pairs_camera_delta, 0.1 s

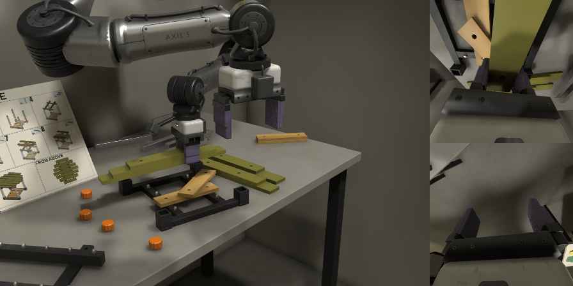R 60 -32 860, 1 94 34, 87 -18 47, 94. L -70 32 1283, 1 94 33, -44 -29 85, 42. Base. Camera 1317, -1 -94 -35

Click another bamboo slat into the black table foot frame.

R: position x=+1 y=+0 z=+0 | L: position x=+43 y=-11 z=+26 rotation rx=+0.6 ry=+9.6 rz=+4.2 grip=-18 | base forward=+0 left=+0 turn_left=+0.0
